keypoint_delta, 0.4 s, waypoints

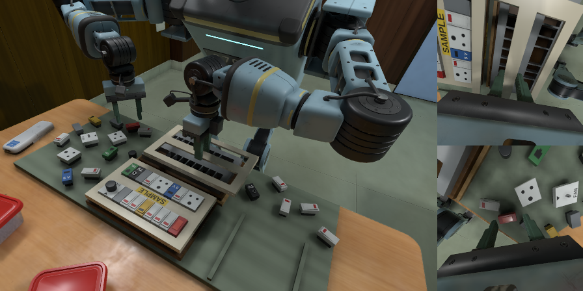R -248 442 666, 0 100 0, -90 0 -45, 54. L -5 411 485, 1 100 0, 47 0 88, 25. Base. Camera 519, 6 62 78, 100 -9 0

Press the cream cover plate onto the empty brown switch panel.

R500499500 L474517538494501491505501511
